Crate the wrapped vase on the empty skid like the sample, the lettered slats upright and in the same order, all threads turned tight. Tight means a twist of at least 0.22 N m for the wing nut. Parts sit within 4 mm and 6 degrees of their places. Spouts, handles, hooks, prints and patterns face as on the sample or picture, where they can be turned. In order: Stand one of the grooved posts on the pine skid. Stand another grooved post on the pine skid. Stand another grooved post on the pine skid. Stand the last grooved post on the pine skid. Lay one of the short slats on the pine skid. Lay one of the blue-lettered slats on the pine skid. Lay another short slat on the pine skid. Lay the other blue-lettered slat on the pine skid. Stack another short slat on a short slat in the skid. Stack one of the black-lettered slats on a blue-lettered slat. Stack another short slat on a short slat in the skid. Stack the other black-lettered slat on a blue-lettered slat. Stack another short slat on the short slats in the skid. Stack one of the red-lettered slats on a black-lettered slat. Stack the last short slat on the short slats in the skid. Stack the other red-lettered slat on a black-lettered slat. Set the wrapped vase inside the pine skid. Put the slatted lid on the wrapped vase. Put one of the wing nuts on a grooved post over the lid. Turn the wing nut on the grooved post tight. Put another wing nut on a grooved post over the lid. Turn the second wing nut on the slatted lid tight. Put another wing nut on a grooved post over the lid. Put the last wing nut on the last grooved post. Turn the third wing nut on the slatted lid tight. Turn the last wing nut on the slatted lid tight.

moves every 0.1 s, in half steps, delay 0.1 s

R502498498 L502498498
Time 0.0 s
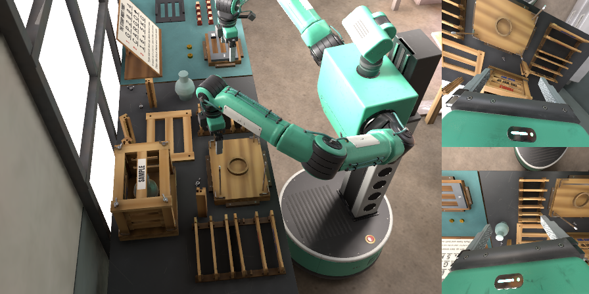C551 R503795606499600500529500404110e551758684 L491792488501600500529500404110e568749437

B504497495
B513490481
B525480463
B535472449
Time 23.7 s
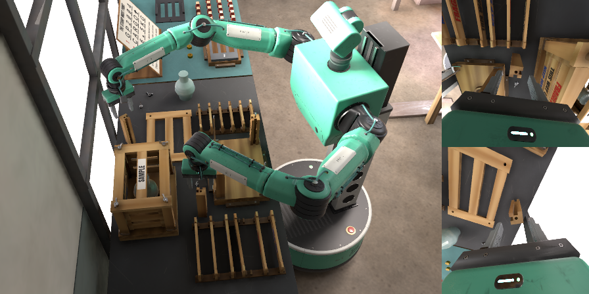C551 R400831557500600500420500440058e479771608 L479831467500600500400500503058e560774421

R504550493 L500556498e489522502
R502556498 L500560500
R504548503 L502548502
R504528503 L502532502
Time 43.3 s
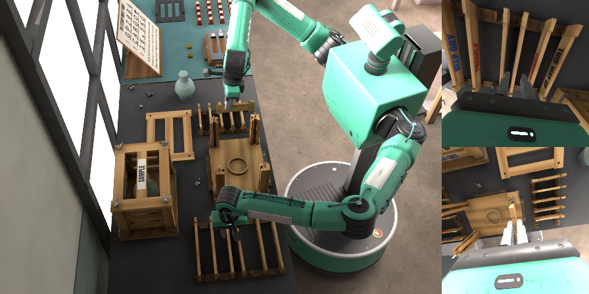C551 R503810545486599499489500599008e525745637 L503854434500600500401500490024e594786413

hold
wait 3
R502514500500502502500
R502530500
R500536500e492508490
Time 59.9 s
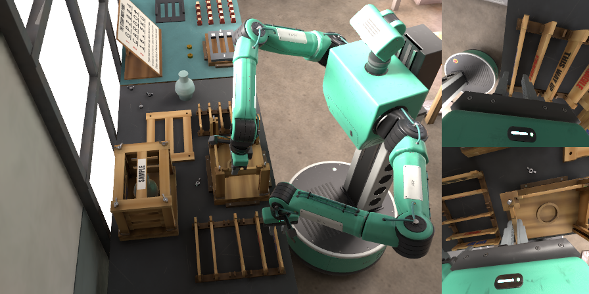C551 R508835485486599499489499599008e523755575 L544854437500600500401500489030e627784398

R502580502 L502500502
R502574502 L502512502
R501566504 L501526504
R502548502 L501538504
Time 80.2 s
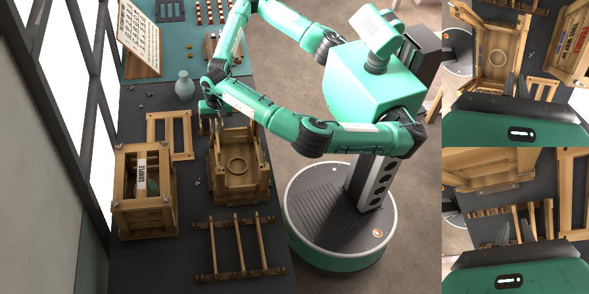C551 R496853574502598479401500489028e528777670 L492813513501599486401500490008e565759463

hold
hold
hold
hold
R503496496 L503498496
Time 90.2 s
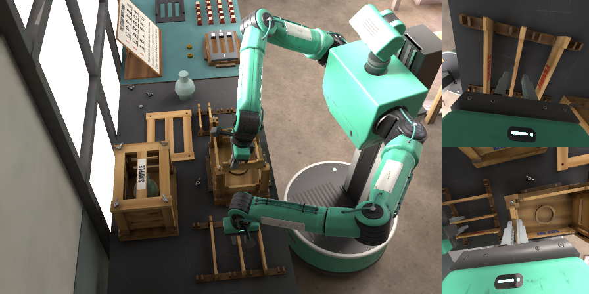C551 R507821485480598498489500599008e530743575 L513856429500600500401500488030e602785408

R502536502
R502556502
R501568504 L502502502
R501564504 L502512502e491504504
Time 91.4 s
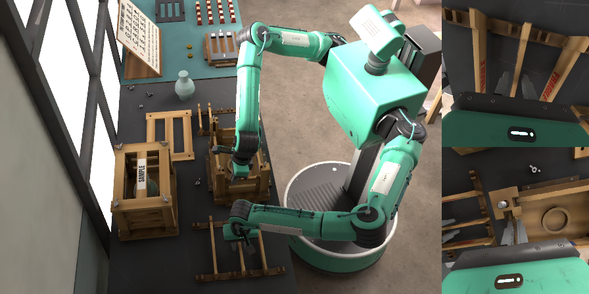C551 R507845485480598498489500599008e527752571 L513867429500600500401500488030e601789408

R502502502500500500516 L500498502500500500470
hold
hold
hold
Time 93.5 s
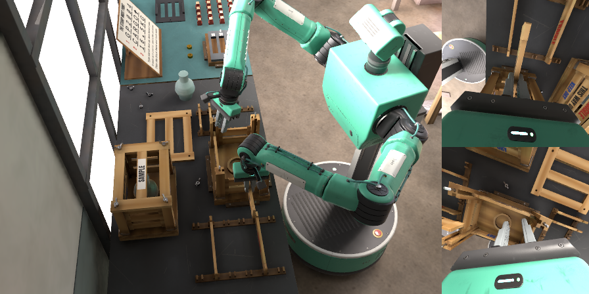C551 R496819529480597484438500578028e524742623 L521826465499600500401499488008e600768414

R476470595500460502500e513530605 L524456601500502498500
R478472596498460502500e518534602 L526458599
R478472596498460502500 L525458597
R478478596498460502500 L524458599
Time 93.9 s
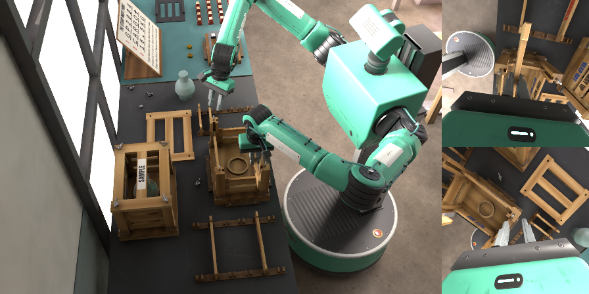C551 R490812550484596476417500556028e527749648 L526817487500600500401500489008e593761421

R479490594498462502500 L524462599e467466552
R480522586498462502500 L525474595e469468553
R485552571498462502500 L523488584e468480546
R493578545498464502500 L515508556
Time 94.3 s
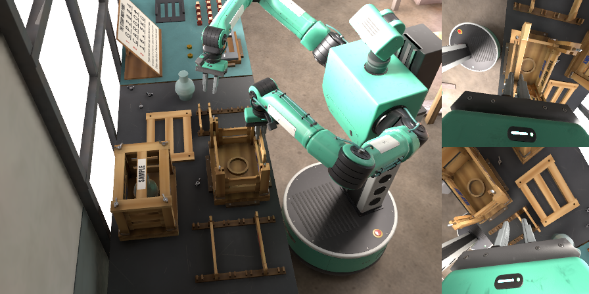C551 R485816571492595470403500526028e533764670 L531810511500600500401500489008e585752435

R498594520498466502500 L509522526
R503600505498468500500e485542501 L505516505
R504598499498470500500e485532495
R506592499498474502500
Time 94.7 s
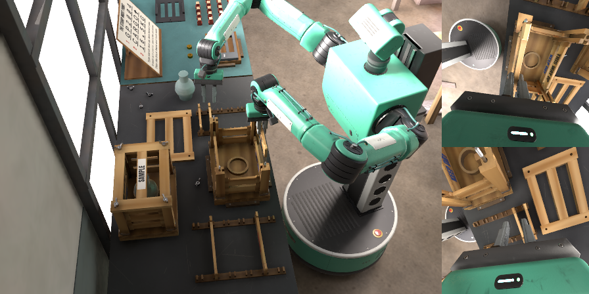C551 R484838574500594467400500501028e531774672 L532813514500600500401500489008e583753436

R506582499498480502500
R504560501498486500500
R502536500500492500500
R502516498
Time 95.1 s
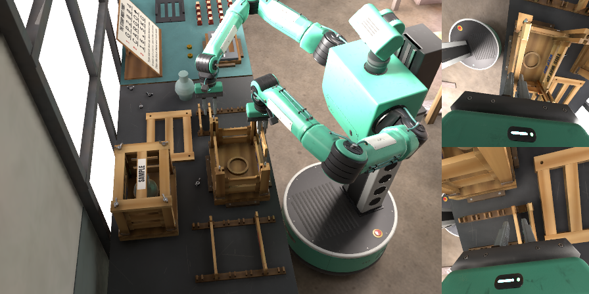C551 R485852574504594466401500489028e528779671 L532813515500600500401500489008e583753436

hold
hold
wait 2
R504498499 L502500498
R505498495 L503500496
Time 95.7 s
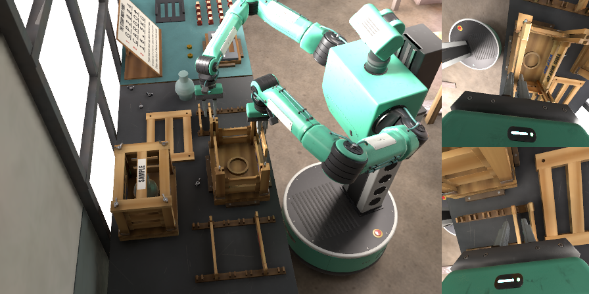C551 R485853574504594466401500489028e528780671 L532813515500600500401500489008e583753436

hold
L503498496
hold
hold
hold
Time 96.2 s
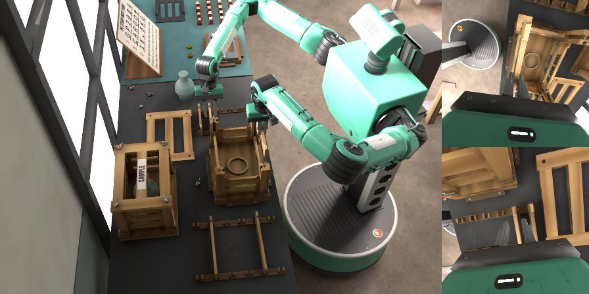C551 R485853574504594466401500489028e528780671 L532814514500600500401500489008e583753436

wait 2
L504514499
L502530498
L502536498
L502532498e491512502
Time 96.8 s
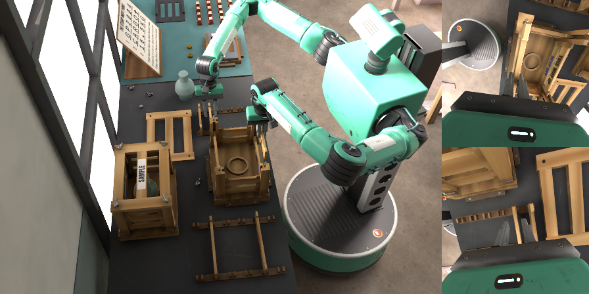C551 R485853574504594466401500489028e528780671 L532818514500600500401500489008e582755436

L502524500
L504514499
L504510499
L502510498
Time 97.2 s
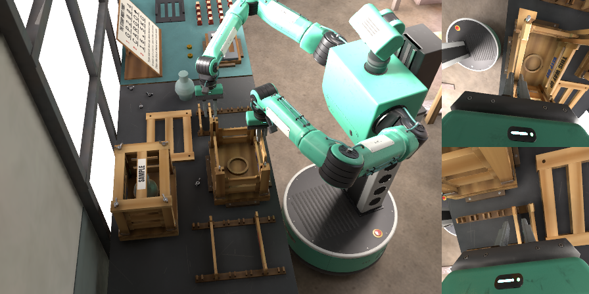C551 R485853574504594466401500489028e528780671 L532823514500600500401500489008e581757436

hold
hold
hold
L502516498
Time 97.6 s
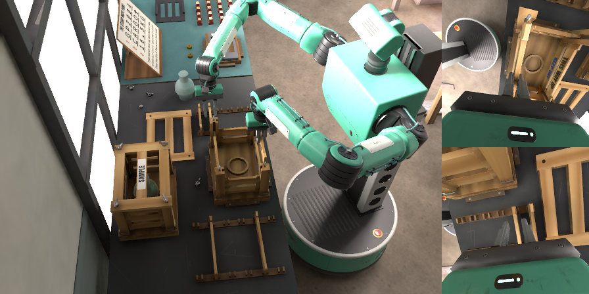C551 R485853574504594466401500489028e528780671 L532824514500600500401500489008e581758435

L502536498
L502556498
R502500498 L502568498e483530503
R502512498 L502564498
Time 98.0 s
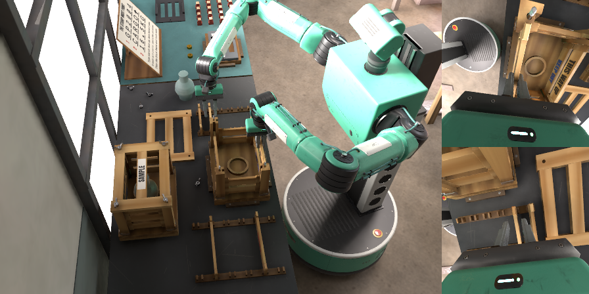C551 R485853574504594466401500489028e528780671 L532834514501600500401501489008e579762435

R503526496 L502556500
R503538496 L502540498
R502540498500498502500e490506488 L502526498
R502532500e492506490 L502518498
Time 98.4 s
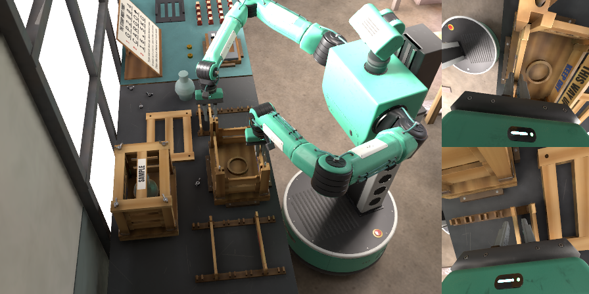C551 R485861573504594466401500489028e527781670 L532846514500600500401500489008e576768435

R502520500 L502514498
R502510500 L502508498
hold
R502498498
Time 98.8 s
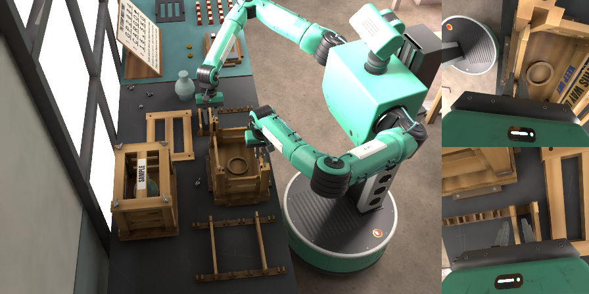C551 R485864573503594466401499489028e526783669 L532848514500600500401500489008e576769435

R502498498500500500472 L502502498500500500516
hold
hold
hold
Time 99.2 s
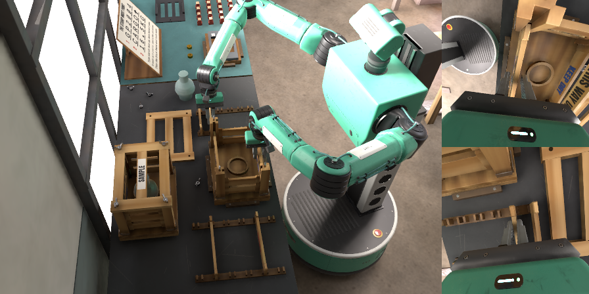C551 R485864573504594466401500489008e526783669 L532848514500600500401500489024e576769435

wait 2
R502478498 L504474499
R502456498500504500500 L504448499e510474502
R502430498500514500500 L502422498e516460503
R500412498500528500500 L500404492e520458500
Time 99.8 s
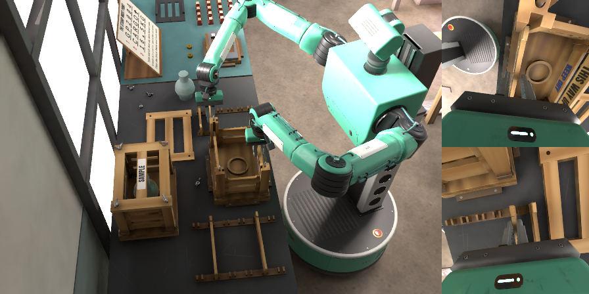C551 R485860573503594466401500490008e527781670 L532843514500600500401500489024e577766435

R501402496502546500500 L490404471e527464489
R501402494502558500500 L480422449500500500506
R505408487500562500500 L468460426
R508416479500564500500e507448485 L459496412
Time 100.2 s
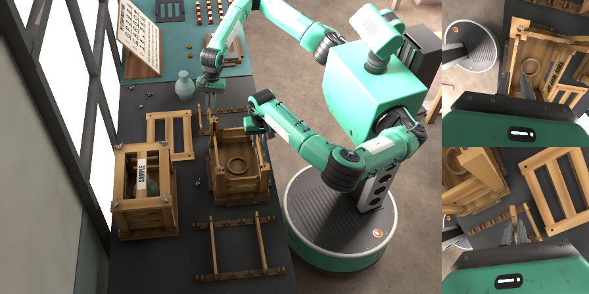C551 R485837572490594467404499528008e532771673 L528822506500600500401500489030e585759430

R514424470500564500500e500442469 L458524408
R522430464500564500500e497436456 L457536410
R528440455500566500500 L459540410
R533448448500566500500 L461540410
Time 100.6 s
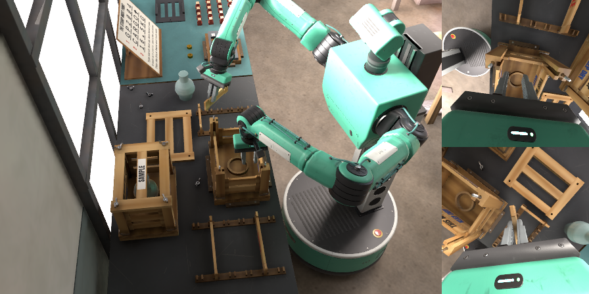C551 R488821566476594476428500570008e532757665 L519828486501600500401501489030e588766423

R539454439500564498500 L461540410e508530481
R544460434500562500500 L459540412e503530486
R544468438500556500500 L459538412e500530490
R540476443500546500500 L459540412e495534493
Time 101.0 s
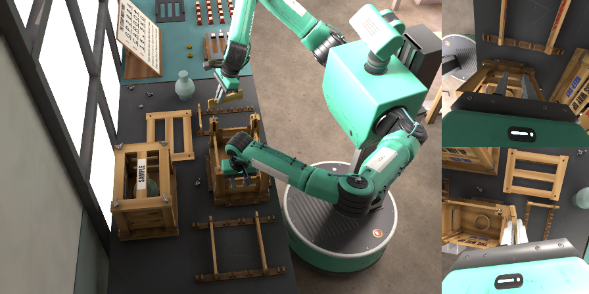C551 R495813554468594488464500593008e531745651 L511836469501600500401501489030e589771420

R529488459500530500500 L459538414e493534496
R520498473498518500500 L459540414500500502500e488536500
R510502490 L457538413e487532503
R504500499500502500500 L458538416
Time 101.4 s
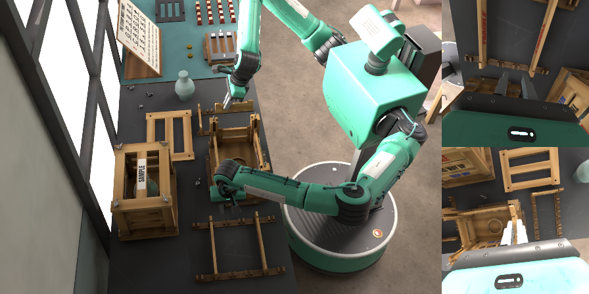C551 R502811544466594496489500599008e531737636 L500847446501600501401501489030e588780419

L463536421
L466532430
L474522448
L484512468
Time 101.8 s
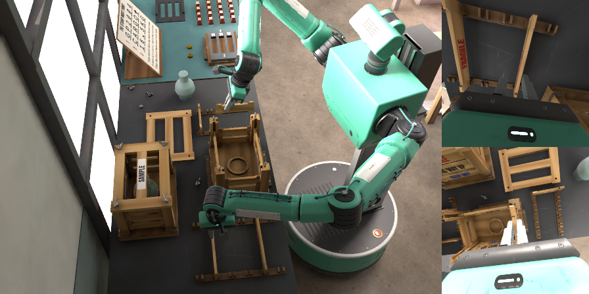C551 R502811544466594497489500599008e531736636 L493854431501600500401501489030e585786421

L493504486
hold
hold
hold
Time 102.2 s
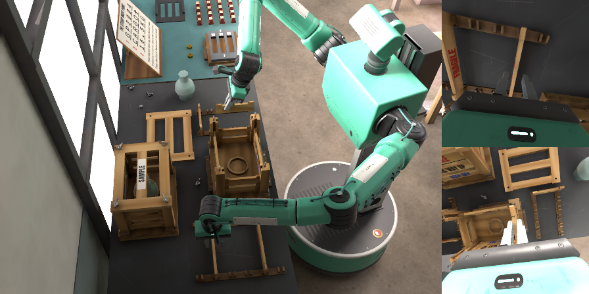C551 R502811544466594496489500599008e531736636 L490856426500600500401500489030e583788422

hold
hold
R502498502 L502496502
R501500504 L501496504
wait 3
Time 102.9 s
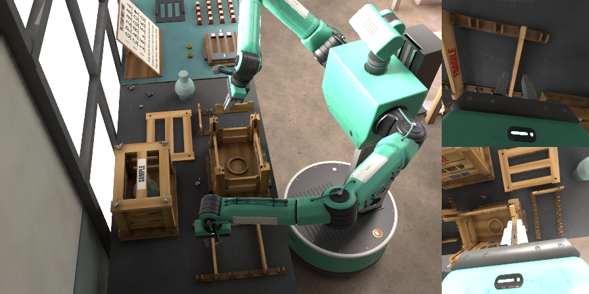C551 R502811544466594496489500599008e531737636 L490856427500600500401500489030e583788422

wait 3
R502512500
R502528500500502500500
R502536500
R502532500e490508488
